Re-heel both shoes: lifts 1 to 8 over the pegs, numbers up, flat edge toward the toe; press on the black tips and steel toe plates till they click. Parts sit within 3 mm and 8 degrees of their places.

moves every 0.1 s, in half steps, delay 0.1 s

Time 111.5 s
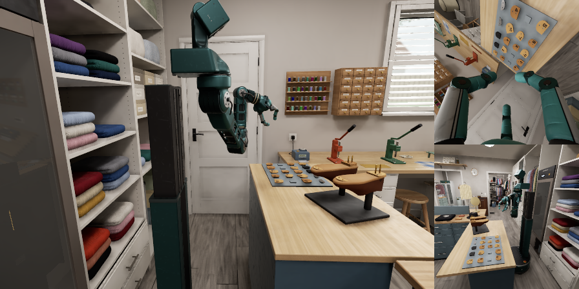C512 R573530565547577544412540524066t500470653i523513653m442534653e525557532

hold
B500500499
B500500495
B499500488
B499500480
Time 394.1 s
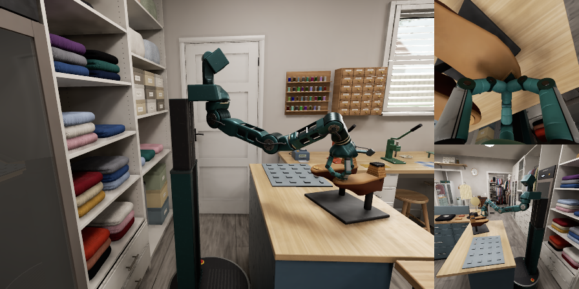C512 R627580468501600499409500460000t500492636i508505637m494503637e565550501

R500534500t500505497i492495495m509495495
R500538500t500511492i484491487m516491487
R502544498t500516487i477487479m523487478
R502550498t500516488
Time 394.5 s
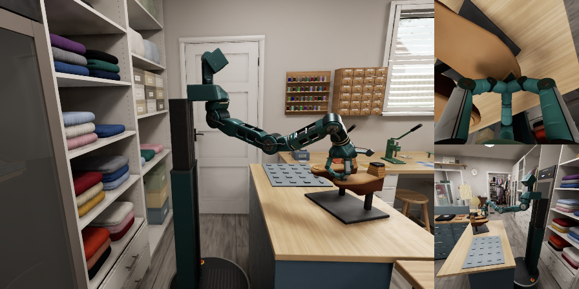C512 R627581469502600499409501460000t500493635i507504635m494503635e565551501

R502554498
R502560498
R502562498
Rt500514490i480488482m521488482
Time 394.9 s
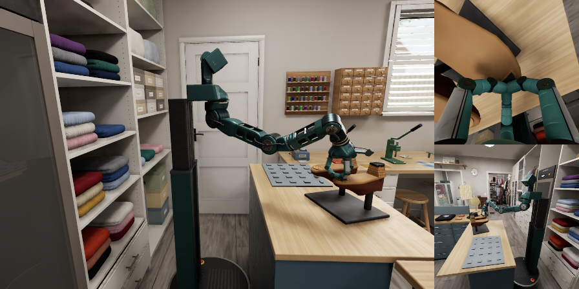C512 R627581469503600498409502460000t500494634i507504635m494503634e565551501

Rt500510493i484491487m517490487
Rt500506496i488493492m512493492
R502558498t500502499i493496497m507496497
R502538498t500499502i497499501m503498501
R502514498t500499502i498499501m502499501
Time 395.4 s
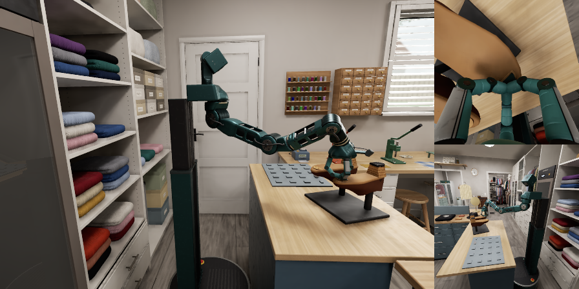C512 R627581469502600498409501460000t500493633i507504634m494503634e565551501

R502490498t500499502
R502468498
R500446500
R496442501
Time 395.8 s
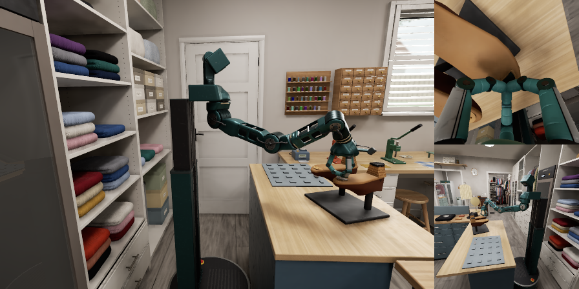C512 R627577468500600500409500460000t500491635i507504637m494504636e565548500

R498462502
hold
hold
hold
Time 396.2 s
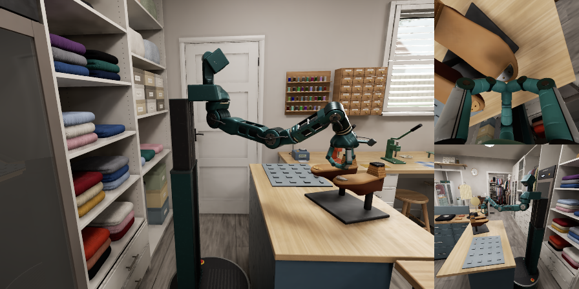C512 R627571468500600500409500460000t500491636i507504637m494504636e566543500

hold
hold
R498500502
R498500502
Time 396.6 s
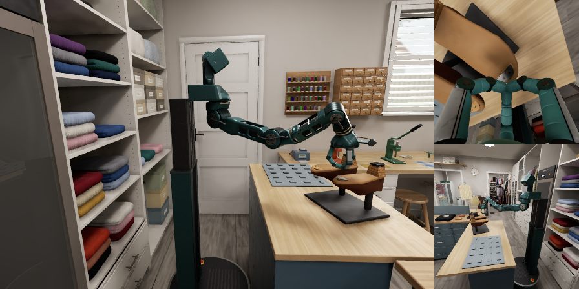C512 R627571468500600500409500460000t500491636i507504637m494504636e566543500

hold
hold
hold
R500492500e500490500
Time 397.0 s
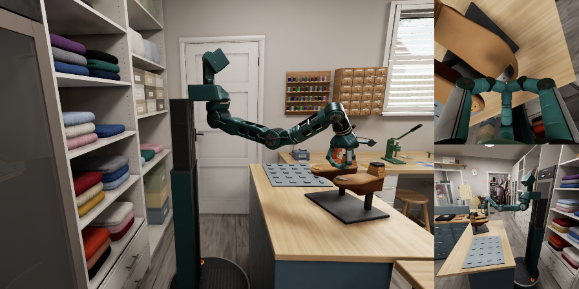C512 R627571468500600500409500460000t500491636i507504637m494504636e566544500

R500478500e500476500
R500462500e500462500
R500450502e500452500
R500440502e502444498
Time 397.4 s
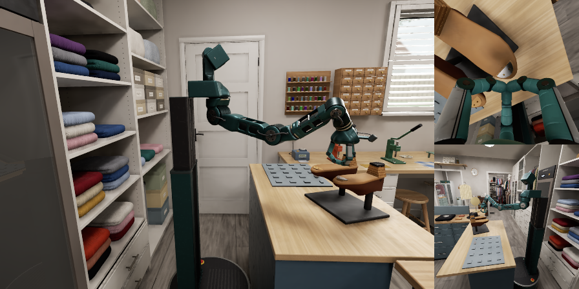C512 R627565468500600500409500460000t500491636i507504637m494504636e566539500

R500446500e500448498
R500456500e500456500
R500462500e500460500
R500460500e500458500
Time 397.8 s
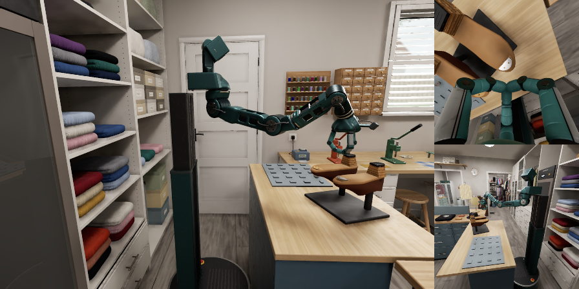C512 R627554469500600500409500460000t500491636i507504637m494504636e566528499

R500458500t500501499e500456500
R500462500e500460500
R500476500e498472502
hold
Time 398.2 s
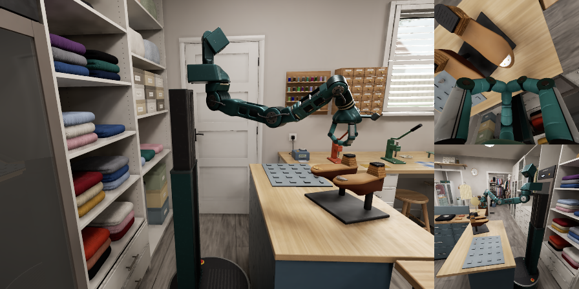C512 R627546468500600500409500460000t500491635i507504637m494504636e566519500

hold
hold
Rt500502500
hold
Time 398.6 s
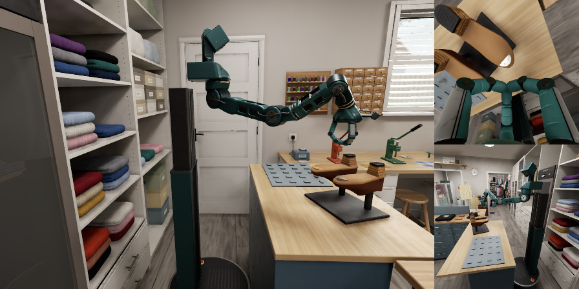C512 R627546468500600500409500460000t500491635i507504637m494504636e566518500

R501504513t500501500i498499498m501499499
R507516536t500494500i505503499m495503500
R513532564t500484503i513507500m486508501
R519542584t500482502i516509500m482510500
